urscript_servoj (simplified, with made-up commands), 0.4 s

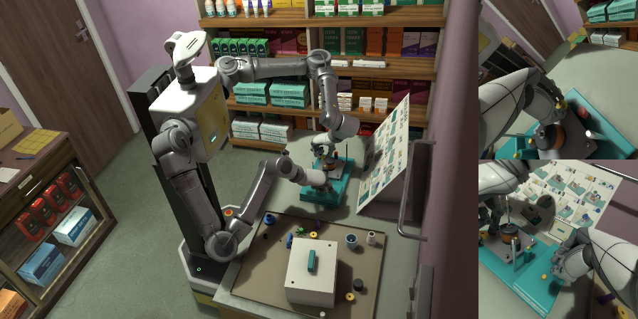R joints 30 33 -50 130 17 -81 67, 537 -37 63, 3 30 -95, 98 20 10, 5, tips 17 40 134, 26 61 136, 7 61 135, -11 44 71. L joints 74 44 -77 103 114 -101 -120, 505 156 50, -1 -1 -100, 97 -24 -1, 16, tips 16 -35 134, 25 -69 135, 7 -64 135, -11 -45 61. Torso joints 665. Base. Camera 832 -1061 1168, -39 65 -65, 91 37 -18
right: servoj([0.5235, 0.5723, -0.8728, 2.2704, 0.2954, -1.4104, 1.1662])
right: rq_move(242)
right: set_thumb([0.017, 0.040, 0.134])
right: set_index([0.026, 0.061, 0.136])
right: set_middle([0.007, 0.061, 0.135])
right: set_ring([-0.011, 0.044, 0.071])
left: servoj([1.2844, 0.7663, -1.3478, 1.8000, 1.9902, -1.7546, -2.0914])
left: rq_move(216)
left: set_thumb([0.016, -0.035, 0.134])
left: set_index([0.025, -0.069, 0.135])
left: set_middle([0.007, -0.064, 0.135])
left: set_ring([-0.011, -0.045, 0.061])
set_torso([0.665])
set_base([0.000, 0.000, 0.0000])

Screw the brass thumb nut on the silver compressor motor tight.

right: servoj([0.5116, 0.5706, -0.8782, 2.2473, 0.3012, -1.3940, 1.1623])
right: rq_move(220)
right: set_index([0.025, 0.061, 0.135])
right: set_middle([0.007, 0.078, 0.142])
left: servoj([1.2837, 0.7720, -1.3478, 1.8045, 1.9833, -1.7532, -2.0923])
left: rq_move(209)
left: set_thumb([0.016, -0.034, 0.134])
left: set_index([0.025, -0.071, 0.135])
left: set_middle([0.008, -0.067, 0.135])
left: set_ring([-0.011, -0.045, 0.062])
set_torso([0.664])
set_base([0.000, 0.000, -0.0001])
